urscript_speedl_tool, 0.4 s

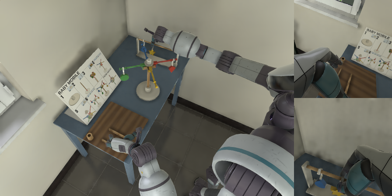R 65 1085 1197, -30 94 14, 43 0 90, 7, tips 21 36 153, 24 73 155, 9 54 87. L -106 1029 435, 5 72 69, 97 -19 12, 119, tips 21 14 152, 30 -130 154, 6 -130 154. Base. Camera 1251, 1 84 55, 100 -2 0

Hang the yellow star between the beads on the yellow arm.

speedl(in_tool([0.018, 0.017, -0.051, 0.00, 0.00, 0.00]), a=5) # right
rq_move(255) # right
set_thumb([0.000, 0.000, 0.000]) # right
set_index([0.000, 0.000, 0.000]) # right
set_middle([0.000, -0.001, -0.003]) # right
speedl(in_tool([0.000, 0.000, 0.000, 0.00, 0.00, 0.00]), a=5) # left
rq_move(0) # left
set_thumb([0.000, 0.000, 0.000]) # left
set_index([0.000, 0.000, 0.000]) # left
set_middle([0.000, 0.000, 0.000]) # left
set_base([0.000, 0.000, 0.000])
